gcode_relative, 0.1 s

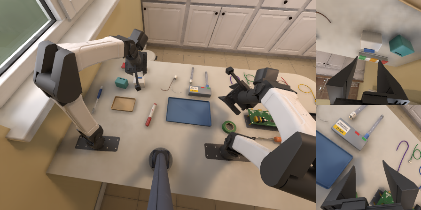R 324 -299 103, 49 7 -87, 66 -68 32, 75. L 418 151 99, 54 5 -84, -7 100 1, 56. Camera -92 5 630, 52 4 -85, 7 -100 0

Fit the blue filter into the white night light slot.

T2 G91 G1 X-7.6 Y-0.3 Z9.7
